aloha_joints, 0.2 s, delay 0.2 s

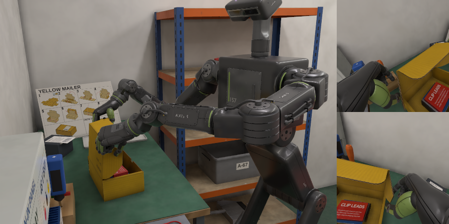R joints 16 42 9 111 48 -79 33, 511 -357 164, 21 37 -90, 95 -29 10, 14, tips 15 27 124, 15 67 125, 6 44 75, -10 40 66, -21 39 59. L joints 83 18 -89 83 58 -36 60, 581 -105 184, 4 -46 -89, -88 40 -25, 20, tips 15 -22 124, 15 -72 125, 7 -43 75, -10 -40 66, -21 -40 59. Torso joints 456. Base. Camera 877 761 556, -50 -82 -27, -85 52 -3
[1.455, 0.313, -1.556, 1.453, 1.013, -0.633, 1.039, 0.21, 0.015, -0.022, 0.124, 0.015, -0.072, 0.125, 0.007, -0.043, 0.075, -0.010, -0.040, 0.066, -0.021, -0.040, 0.059, 0.288, 0.733, 0.164, 1.935, 0.839, -1.379, 0.580, 0.15, 0.015, 0.027, 0.124, 0.015, 0.067, 0.125, 0.006, 0.044, 0.075, -0.010, 0.040, 0.066, -0.021, 0.039, 0.059, 0.456, 0.000, 0.000, 0.000]

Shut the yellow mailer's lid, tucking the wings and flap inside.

[1.447, 0.260, -1.535, 1.437, 0.958, -0.687, 1.135, 0.26, 0.015, -0.019, 0.124, 0.015, -0.074, 0.125, 0.007, -0.043, 0.075, -0.010, -0.041, 0.066, -0.021, -0.039, 0.059, 0.305, 0.718, 0.132, 1.969, 0.809, -1.399, 0.622, 0.14, 0.015, 0.027, 0.124, 0.015, 0.068, 0.125, 0.006, 0.044, 0.075, -0.010, 0.040, 0.066, -0.022, 0.039, 0.060, 0.456, 0.000, 0.000, 0.000]
